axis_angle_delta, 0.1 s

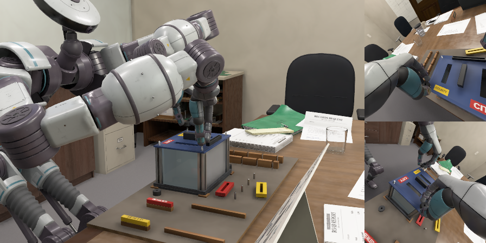R 726 -115 932, 0 0 -100, -25 97 0, 15, tips 21 39 154, 34 74 155, 10 74 155. L 587 77 933, 1 0 -100, -68 -73 0, 16, tips 22 -38 153, 34 -74 154, 9 -75 155. Base. Camera 1177 -1154 1223, -43 88 -21, 90 44 -1

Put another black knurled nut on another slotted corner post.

right position: 0.0 0.0 -0.1; gripper: 0.0; thumb: 0.1 0.5 -0.1; index: -0.1 -0.3 -0.1; middle: -0.1 -0.2 -0.1
left position: 0.0 0.0 -0.1; gripper: 0.1; thumb: 0.0 -0.3 -0.1; index: 0.0 0.2 -0.1; middle: 0.0 0.2 -0.1
base: 0.0 0.0 0.0
